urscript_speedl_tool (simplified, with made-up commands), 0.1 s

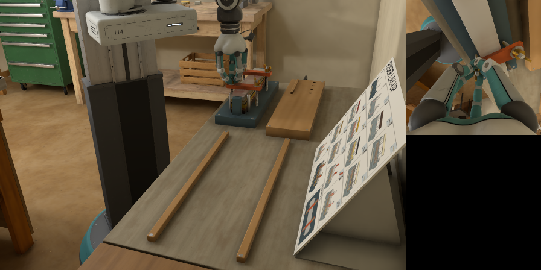R 73 406 1245, 0 100 0, -21 0 -98, 17, tips 0 -7 147, 9 -10 147, 18 9 145, 0 22 144, -8 1 144. Camera 491, -2 44 90, 100 5 0

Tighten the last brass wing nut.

speedl(in_tool([0.007, 0.005, 0.002, 0.00, 0.00, 0.00]), a=5)
rq_move(197)
set_thumb([0.000, -0.039, 0.002])
set_index([0.070, -0.022, 0.014])
set_middle([0.028, 0.044, 0.017])
set_ring([-0.038, 0.043, 0.019])
set_little([-0.062, -0.022, 0.016])
